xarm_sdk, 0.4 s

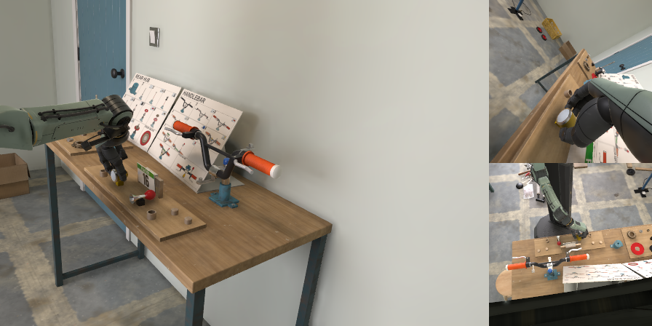R 261 367 54, 28 18 -94, -54 84 0, 36, tips 19 27 149, 31 83 150, 9 81 150, -13 48 80. Base. Camera 450 -727 498, 17 93 -33, 98 -15 11
arm.set_servo_cartesian([261.4, 366.8, 54.0, 179.8, 19.7, -147.4])
arm.set_gripper_position(262)
arm.move_thumb(19.2, 27.4, 149.0)
arm.move_index(30.9, 83.1, 150.3)
arm.move_middle(8.6, 80.9, 150.4)
arm.move_ring(-13.2, 48.4, 79.7)
base.move(0.0, 0.0, 0.0)

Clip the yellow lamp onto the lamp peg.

arm.set_servo_cartesian([261.5, 366.8, 58.2, 179.9, 19.7, -147.4])
arm.set_gripper_position(122)
arm.move_thumb(22.4, 63.0, 137.7)
arm.move_index(28.8, 63.6, 145.3)
arm.move_middle(6.9, 65.6, 143.7)
arm.move_ring(-13.2, 48.5, 74.9)
